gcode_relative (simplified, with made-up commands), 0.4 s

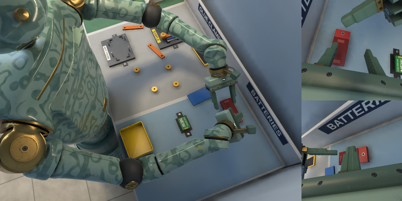R 666 -4 930, 53 62 -58, 47 -79 -40, 0. L 618 50 922, 29 -64 -71, -91 -41 0, 63. Base. Camera 421 -318 1753, -11 40 -91, 99 9 -8

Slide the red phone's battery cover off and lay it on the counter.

T1 G91 G1 X7.8 Y3.1 Z-25.7
